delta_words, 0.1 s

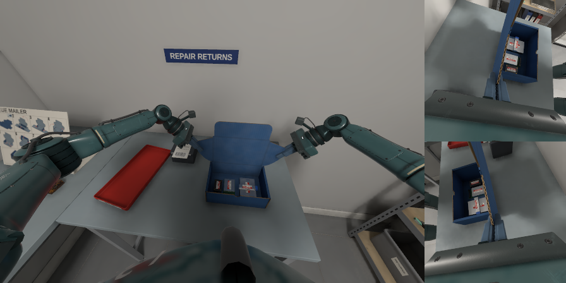R 277 418 411, -66 75 10, 15 0 99, 3. L -51 417 450, 66 75 -6, -8 0 -100, 2. Base. Head 7 40. Camera 579, 0 65 76, 100 0 0

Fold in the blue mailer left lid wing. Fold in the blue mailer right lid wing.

R left 1 near 3 cw 4 close 3 L near 3 ccw 4 close 2 B500500500
